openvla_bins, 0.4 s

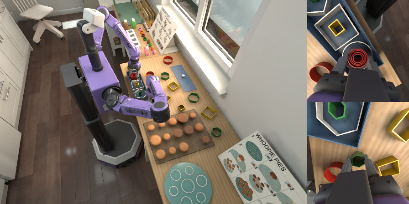R -5 -10 1317, 0 60 80, 72 -56 42, 39. L -164 -234 1472, -10 73 67, -89 -37 27, 59. Base. Camera 1928, 0 -60 -80

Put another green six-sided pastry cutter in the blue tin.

128 128 128 128 128 128 71 128 128 129 128 128 128 127 128 128 128
